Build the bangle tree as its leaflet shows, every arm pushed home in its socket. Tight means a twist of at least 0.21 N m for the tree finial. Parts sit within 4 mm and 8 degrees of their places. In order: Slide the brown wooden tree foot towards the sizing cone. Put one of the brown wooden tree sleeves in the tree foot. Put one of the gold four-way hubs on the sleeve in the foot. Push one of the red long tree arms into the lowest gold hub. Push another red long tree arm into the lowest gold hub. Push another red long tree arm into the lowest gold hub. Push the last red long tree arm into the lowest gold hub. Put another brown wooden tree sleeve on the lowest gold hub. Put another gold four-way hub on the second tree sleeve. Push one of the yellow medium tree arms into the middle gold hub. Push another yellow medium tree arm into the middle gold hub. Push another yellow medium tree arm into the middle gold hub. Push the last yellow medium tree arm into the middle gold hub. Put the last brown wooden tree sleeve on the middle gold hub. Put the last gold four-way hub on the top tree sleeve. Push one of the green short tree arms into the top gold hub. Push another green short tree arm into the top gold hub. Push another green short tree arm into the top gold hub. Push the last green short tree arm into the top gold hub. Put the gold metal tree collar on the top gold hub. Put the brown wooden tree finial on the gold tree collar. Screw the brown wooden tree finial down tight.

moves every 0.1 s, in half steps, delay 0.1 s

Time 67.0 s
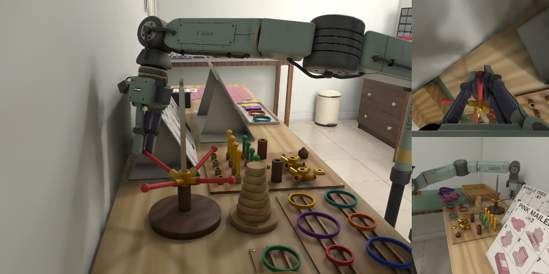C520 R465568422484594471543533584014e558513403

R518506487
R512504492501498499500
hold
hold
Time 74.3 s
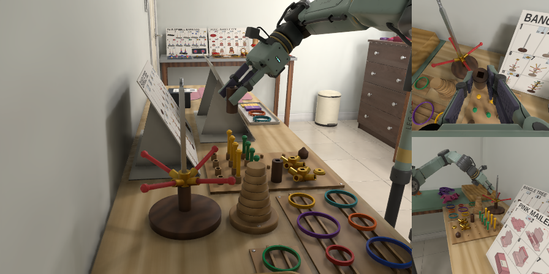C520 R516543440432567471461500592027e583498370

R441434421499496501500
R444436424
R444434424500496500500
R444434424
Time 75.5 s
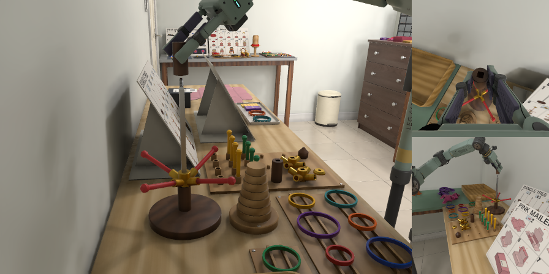C520 R489515404433567468457500590027e591499362

R500504500
R500508500501500501500
R500516500
R500522500
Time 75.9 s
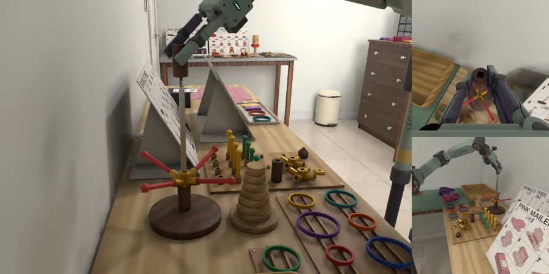C520 R489516404433567468457499590027e591499362

R500526500
R500528500
R500534500
R500542500
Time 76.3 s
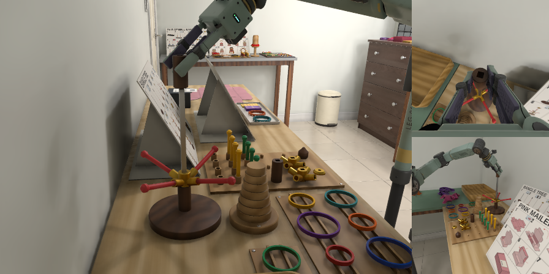C520 R489521404433567468457499590027e591502361

R499564499
R499582499
R500592500
R499594501
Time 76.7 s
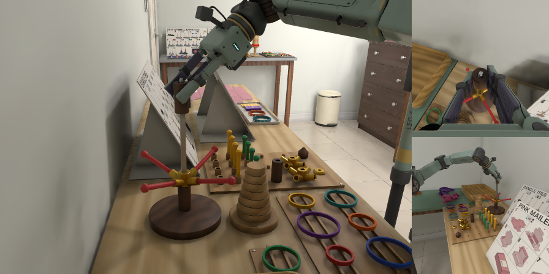C520 R489535404433567468457499590027e591507358

R499594501
R499592499
R499588499
R499576499
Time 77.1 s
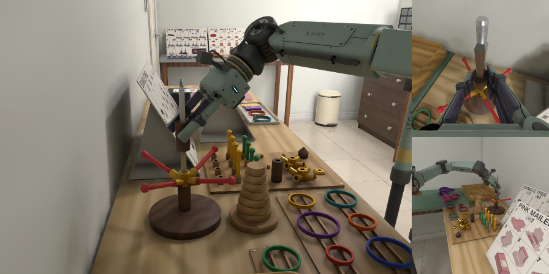C520 R489555405433567468457499590027e590516356

R499554501
R499534501
R499516501
hold
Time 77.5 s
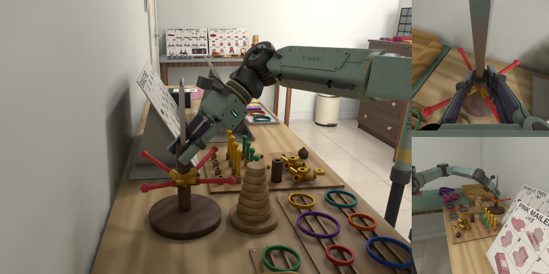C520 R489565405433567468457499590027e589522355

hold
R499504499500500500515
hold
hold
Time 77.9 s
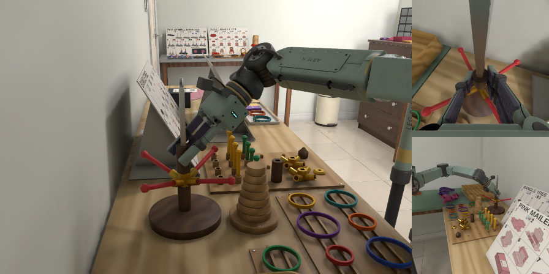C520 R489565405433567468457499590030e589522355

hold
hold
hold
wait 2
R514486506
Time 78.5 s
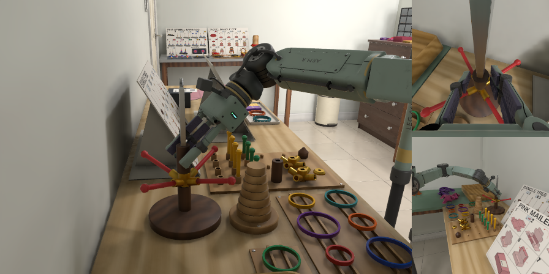C520 R489565405433567468457499590042e589522355

R530472515500500500486
R551462529501498499500
R565464538502496496500
R576488553503494494500
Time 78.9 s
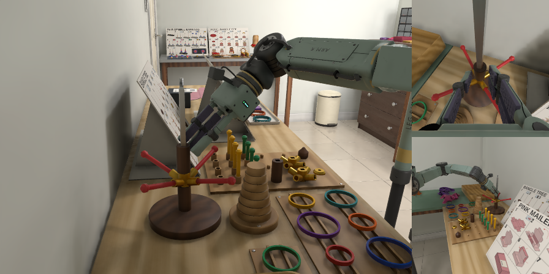C520 R495560408433567468456499590035e591520355

R582512566506492492500
R586530573509490489500
R586534576509488486500e459500532
R585534574509488486500e460476539
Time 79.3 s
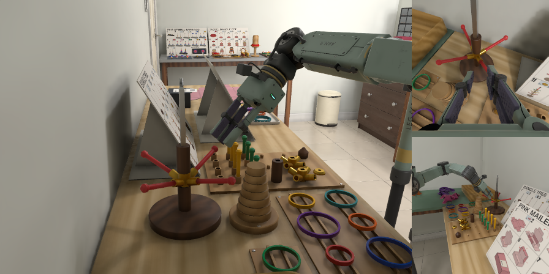C520 R514562422439572468451497587028e588518358

R583534576509488486500e461450549
R586536576511486485500e459450556
R583534576512486484500e455474558
R584536577513486482500e456474562
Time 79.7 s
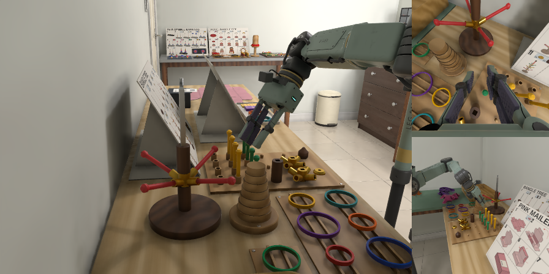C520 R531569437448579468443496582028e580511367

R583536579513484482500e453482567
R582534577512484481500e451506564
R583536581514482479500
R582536580515482478500e455514569
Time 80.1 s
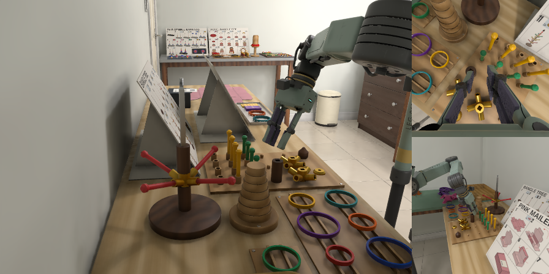C520 R548576453462588471435497576028e570508380

R580536581518482478500e465498568
R573536574516482479500e469506561
R564538564513484482500
R542536540510490488500
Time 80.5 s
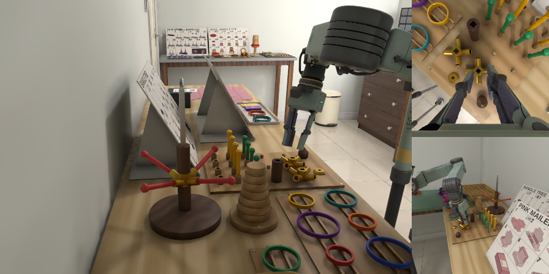C520 R563583468478594476425499566028e562510393

R519528518
R504516504503498497500
hold
hold
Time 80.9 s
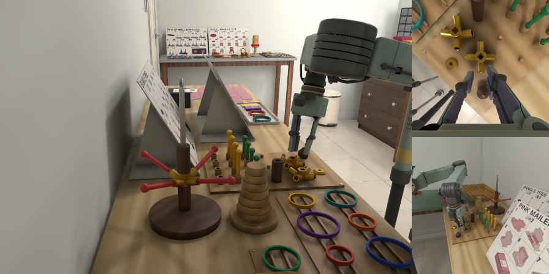C520 R567588472482596479423500564028e559514398

hold
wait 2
R496514496
R493528493
R493532493
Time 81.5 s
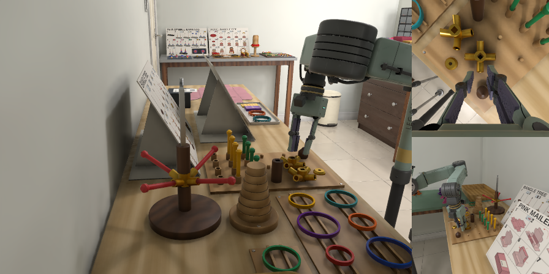C520 R567589472482596479423500564028e559515398

R496526496
R497516497
hold
hold
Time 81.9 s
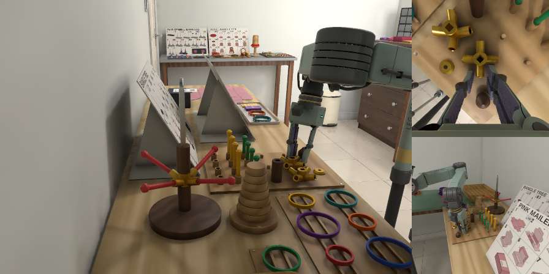C520 R566594471483596479423500564028e559517397

R500500500500500500472
hold
hold
hold
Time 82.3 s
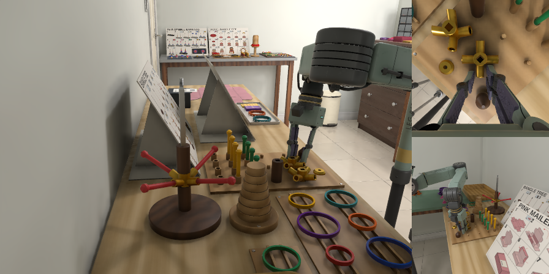C520 R566594471483596479423500564021e559517397

hold
hold
hold
hold
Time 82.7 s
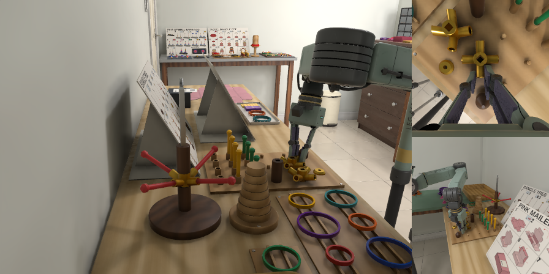C520 R566594471483596479423500564016e559517397

R500480500
R497456497
R481434482
R463424466
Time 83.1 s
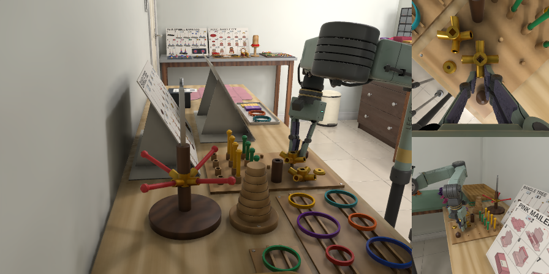C520 R565589470482596479423500564016e560515396

R447420451500498500500
R439424442e542478434
R435430438497496500500e541482441
R435432438497496500500e539482451
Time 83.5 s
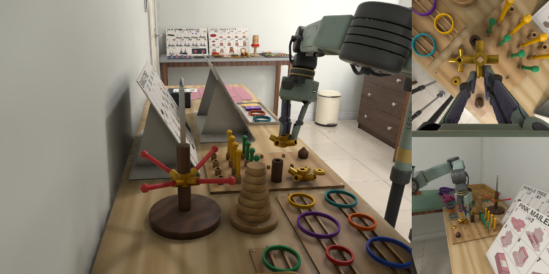C520 R555573460483596479422500563016e567509384

R435428438e539480456
R435428438499498501500
R435430438
R433430439499496501500
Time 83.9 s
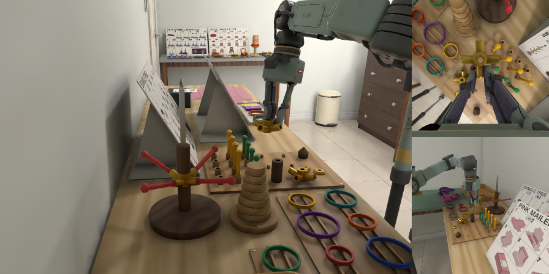C520 R541558447484596478421500561016e575505374

R432432440
R430430442
R430432442499498501500e510486496
R427432442500496503500
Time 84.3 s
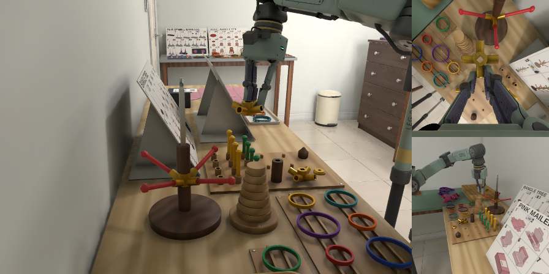C520 R527544435484596478420501560016e580501371

R426434443
R424434444499498501500
R423434446499498501500
R420438448499496501500
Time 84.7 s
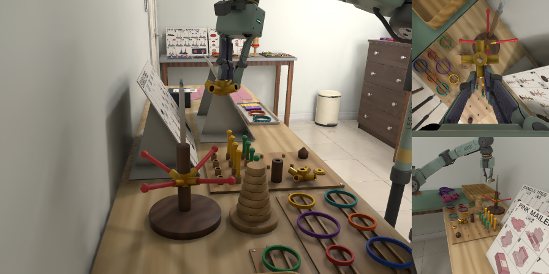C520 R511530423485596478419500558016e581498373

R423444454
R430452459
R452476471
R471496483
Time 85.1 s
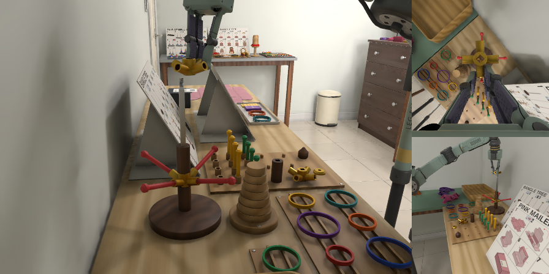C520 R497519413486597478418500557016e577493381

hold
R494502500499498501500
hold
hold
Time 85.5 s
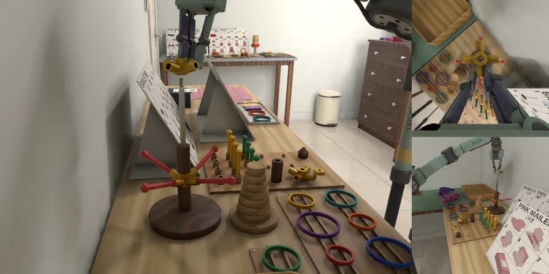C520 R494519412485596477418500557016e576493382

R501504501500502500500
R503508503500504500500
R501516501
R500522500
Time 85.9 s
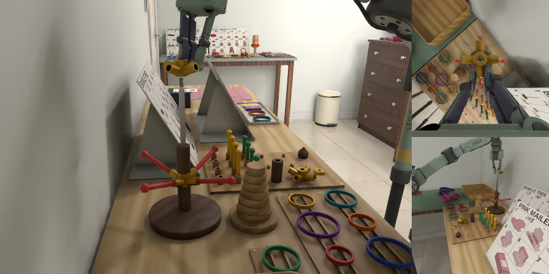C520 R494520412484596477418500558016e576494382

R500526500
R500526500
R500526500
R500532500e498520489
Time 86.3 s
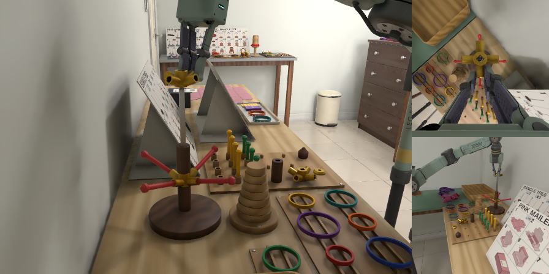C520 R494526412484596477418500558016e576496380

R500550500e495534483
R500570500e498538477
R500582500
R500584500
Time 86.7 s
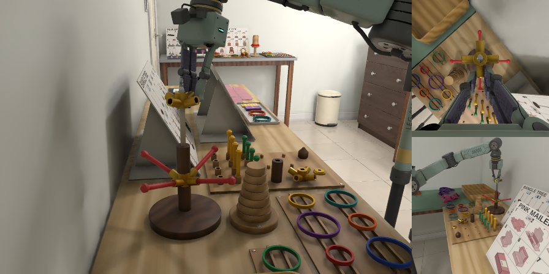C520 R494537412484596477418500558016e575502377

R500578500
R500566500
R500544500
R500530500
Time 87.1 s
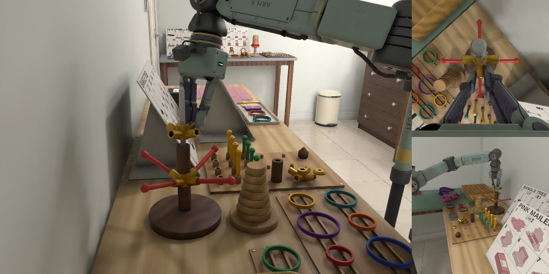C520 R494552412484596477418500558016e575509373

R500512500
hold
hold
R500502500500500500512
hold
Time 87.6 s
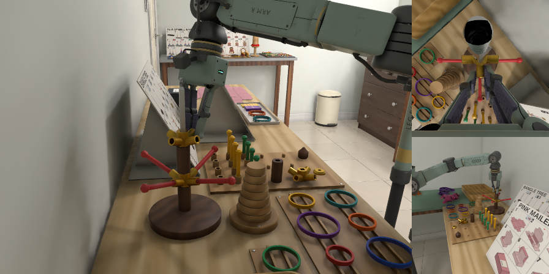C520 R494555412484596477418500558016e575510372

hold
hold
hold
hold
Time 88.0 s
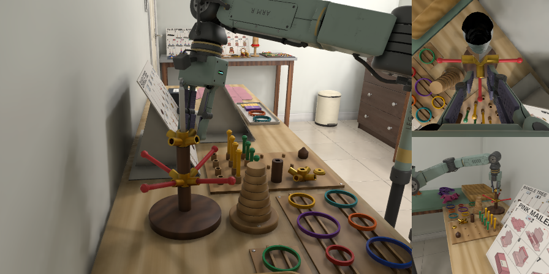C520 R494555412484596477418500558028e575510372

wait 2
R503482506
R508466512500502500500
R527466529494506505500
R546486547488510511500
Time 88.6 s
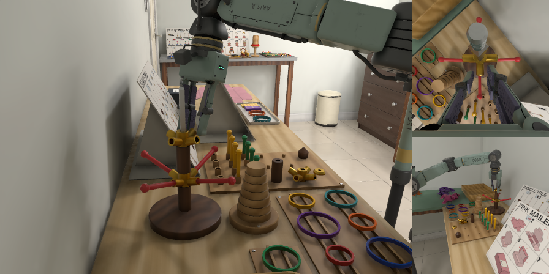C520 R495551413484596477419500558028e575509373

R560518559482516516500
R565540565481518520500e509498492
R569554569479520522500e500502500
R567556567478520520500e490500512
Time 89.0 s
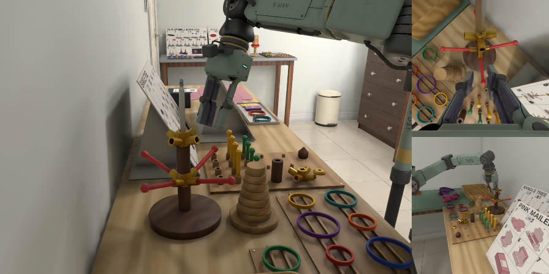C520 R506553425470590469425498566028e578506371

R569556567478520520500
R569554567479518519500
R561552561481518518500
R549550550482516516500
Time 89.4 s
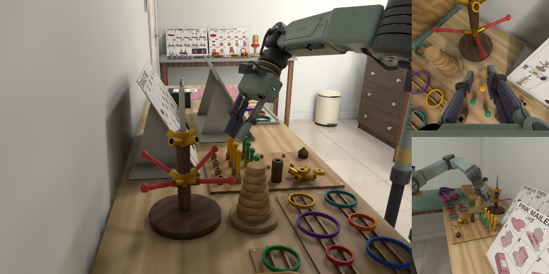C520 R520565438452579461435498576028e574505376

R527540529488510511500
R508528512496506504500
R497514500
hold
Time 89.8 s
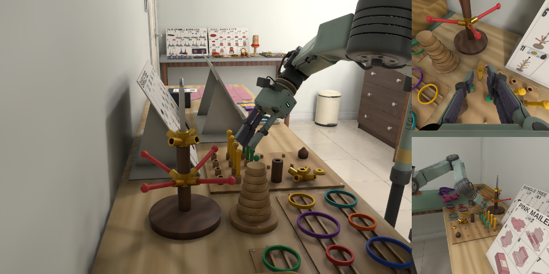C520 R527573445442570459442500581028e569506384

hold
hold
R490512493
R481524485
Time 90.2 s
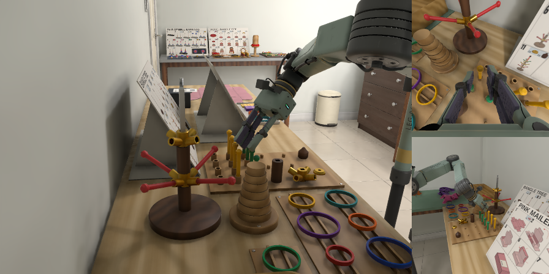C520 R526574445442571459442500582028e569506383

R477528483
R482524487
R490514493
R496504498
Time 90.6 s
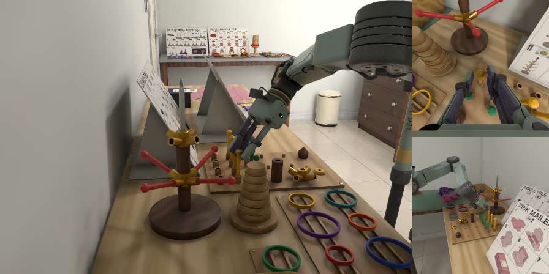C520 R522579442443571459442500581028e569509382

hold
R500500500500500500472
hold
hold
hold
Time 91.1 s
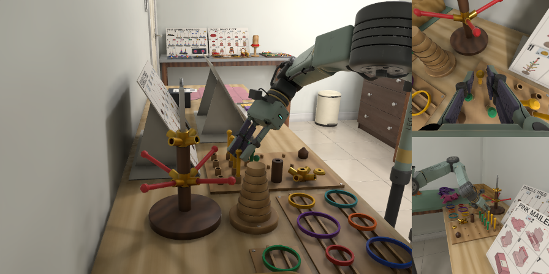C520 R522579442443571459442500582024e569509381

hold
hold
hold
hold
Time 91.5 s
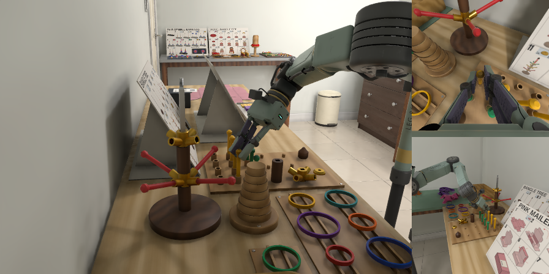C520 R522579442443571459442500582015e569509381

R500480500
R499458499501498501500
R499438490506494503500
R498436480513488505500
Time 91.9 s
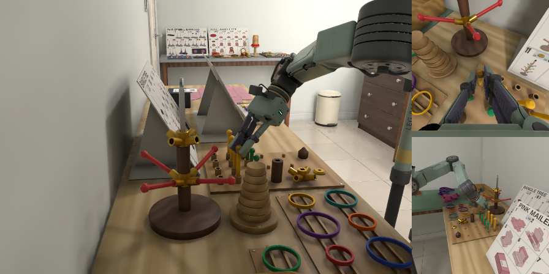C520 R522575442442571459442500581014e570507381

R497448467520482506500
R496466457525478510500
R495478453528476512500
R495480453529474511500
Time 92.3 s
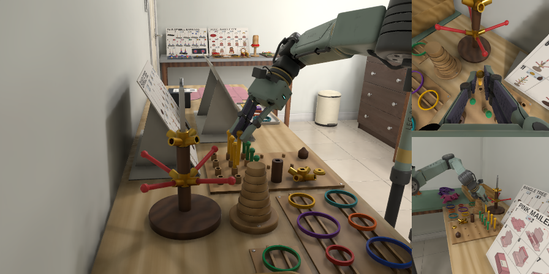C520 R522565436444574462433487573014e577505372

R496482455529474511500
R495484453529474511500
R495484453528474512500
R495482453529474511500
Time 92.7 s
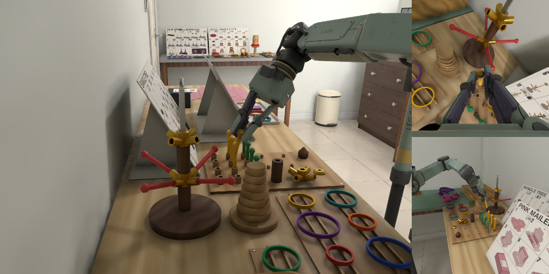C520 R521561426444576468423467556014e586509362

R496482455528474510500
R495482453529474511500
R495482453528474512500
R496482455528474512500
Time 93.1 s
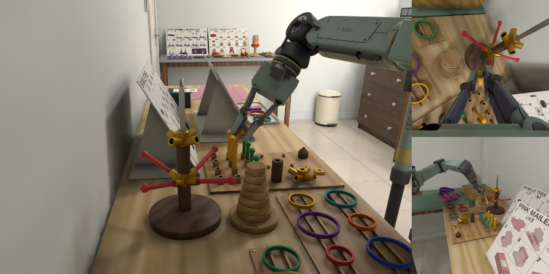C520 R520557417444578473418452532014e596515353

R496484455528474510500
R496482455528476510500
R495482453529476511500
R495482453529474511500
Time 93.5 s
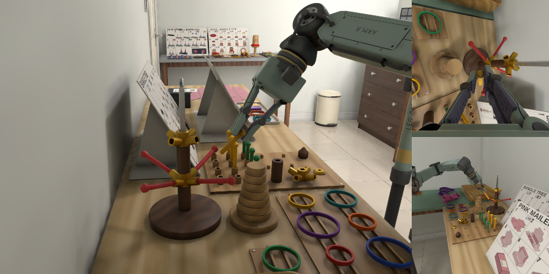C520 R519553407442579479419442506014e605521347

R495482453529474511500
R495484456526474511500
R495482453528474512500
R495484456528476512500
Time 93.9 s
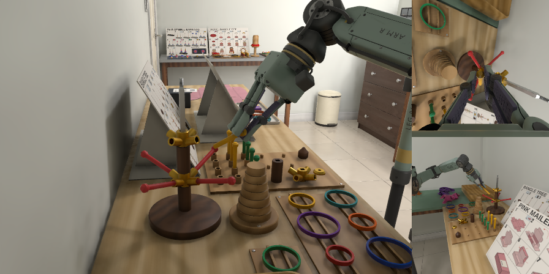C520 R518550398439578484425437479014e613528343

R492486459528476510500
R490488466524478508500
R487492480517484506500
R486500494508492503500
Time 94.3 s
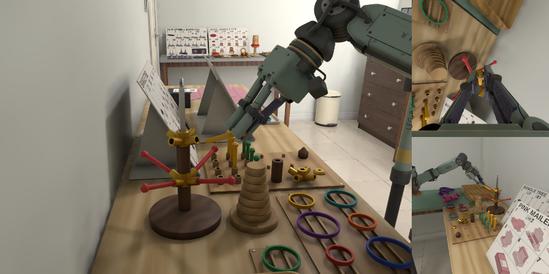C520 R516547389436576489435439455014e618535341

R490502501
R497502503501500501500
hold
R500500500
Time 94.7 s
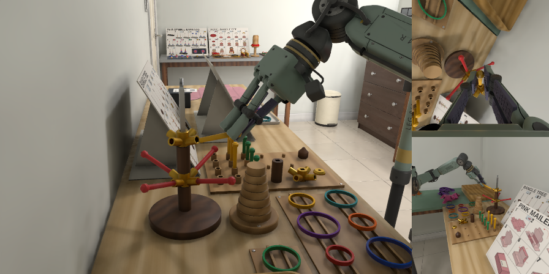C520 R514547389435575490438440450014e617536341

hold
R496500504500498500500
R494502508501498501500
R490506509
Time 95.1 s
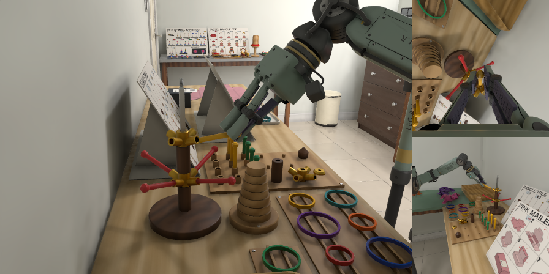C520 R514547389435575490438440449014e617536341

R487508509
R483508511
R482508513
R481508512
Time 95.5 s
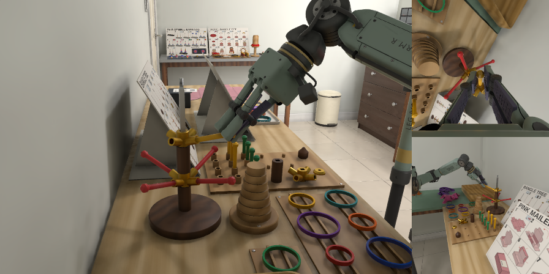C520 R511548391435575490439440449014e614536342

R483508511
R488504508
hold
hold
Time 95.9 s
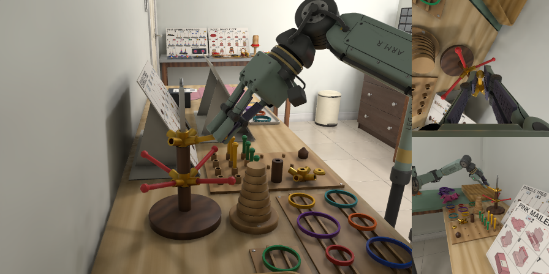C520 R508549393435575489439440449015e611536343

hold
R497502503500502500514
hold
hold
hold
